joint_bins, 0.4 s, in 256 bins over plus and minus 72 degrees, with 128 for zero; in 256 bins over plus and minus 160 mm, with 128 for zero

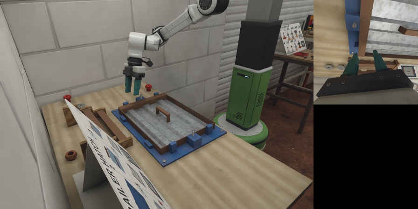R joints 80 62 -106 135 50 -87 38, 738 -77 113, 25 8 -97, -31 95 0, 44. Torso joints 521. Base. Camera 1095 696 493, -47 -74 -48, -83 55 -4

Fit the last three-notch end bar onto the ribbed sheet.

108 139 139 113 153 121 111 119 128 128 128 128
